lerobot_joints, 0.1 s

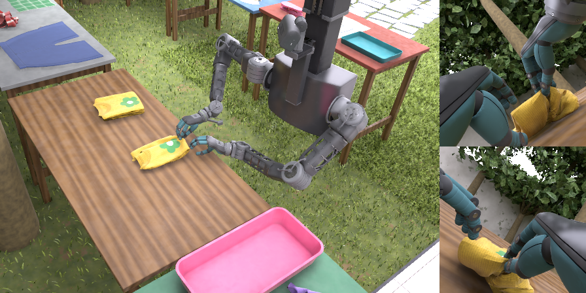R joints 92 115 -146 137 -64 -46 126, 366 -410 67, 66 -9 -75, 74 -10 66, 0, tips 16 42 124, 22 55 127, 2 49 125, -13 47 122. L joints 45 -8 -109 81 -61 -63 110, 360 -319 49, 64 -60 -47, -35 32 -88, 49, tips 15 -15 124, 21 -78 125, 4 -79 126, -13 -79 121. Torso joints 291. Base. Camera 1448 777 1335, -58 -51 -63, -69 72 6
{"right_j1.pos": 91.8, "right_j2.pos": 114.6, "right_j3.pos": -146.3, "right_j4.pos": 136.8, "right_j5.pos": -63.8, "right_j6.pos": -46.4, "right_j7.pos": 125.9, "right_grip.pos": 0, "right_thumb_x.pos": 15.8, "right_thumb_y.pos": 42.3, "right_thumb_z.pos": 124.4, "right_index_x.pos": 22.4, "right_index_y.pos": 55.4, "right_index_z.pos": 127.0, "right_middle_x.pos": 1.7, "right_middle_y.pos": 49.3, "right_middle_z.pos": 125.4, "right_ring_x.pos": -12.5, "right_ring_y.pos": 47.1, "right_ring_z.pos": 121.7, "left_j1.pos": 45.2, "left_j2.pos": -7.7, "left_j3.pos": -108.5, "left_j4.pos": 81.4, "left_j5.pos": -61.1, "left_j6.pos": -63.0, "left_j7.pos": 110.4, "left_grip.pos": 51, "left_thumb_x.pos": 14.8, "left_thumb_y.pos": -15.0, "left_thumb_z.pos": 124.4, "left_index_x.pos": 21.3, "left_index_y.pos": -78.4, "left_index_z.pos": 125.3, "left_middle_x.pos": 4.3, "left_middle_y.pos": -78.6, "left_middle_z.pos": 125.7, "left_ring_x.pos": -12.6, "left_ring_y.pos": -78.9, "left_ring_z.pos": 121.5, "t1.pos": 291.3, "forward.pos": 0.0, "left.pos": 0.0, "turn_left.pos": 0.0}

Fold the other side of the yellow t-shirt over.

{"right_j1.pos": 91.8, "right_j2.pos": 114.6, "right_j3.pos": -146.4, "right_j4.pos": 136.7, "right_j5.pos": -63.9, "right_j6.pos": -46.5, "right_j7.pos": 126.0, "right_grip.pos": 0, "right_thumb_x.pos": 21.4, "right_thumb_y.pos": 84.0, "right_thumb_z.pos": 98.7, "right_index_x.pos": 17.9, "right_index_y.pos": 24.9, "right_index_z.pos": 111.4, "right_middle_x.pos": 5.5, "right_middle_y.pos": 37.2, "right_middle_z.pos": 118.1, "right_ring_x.pos": -12.5, "right_ring_y.pos": 47.1, "right_ring_z.pos": 121.7, "left_j1.pos": 43.4, "left_j2.pos": -8.3, "left_j3.pos": -106.4, "left_j4.pos": 79.3, "left_j5.pos": -62.9, "left_j6.pos": -60.7, "left_j7.pos": 110.4, "left_grip.pos": 50, "left_thumb_x.pos": 14.5, "left_thumb_y.pos": -15.6, "left_thumb_z.pos": 124.7, "left_index_x.pos": 21.3, "left_index_y.pos": -78.5, "left_index_z.pos": 125.3, "left_middle_x.pos": 4.4, "left_middle_y.pos": -78.7, "left_middle_z.pos": 125.7, "left_ring_x.pos": -12.7, "left_ring_y.pos": -79.3, "left_ring_z.pos": 121.4, "t1.pos": 291.7, "forward.pos": 0.0, "left.pos": 0.0, "turn_left.pos": 0.0}
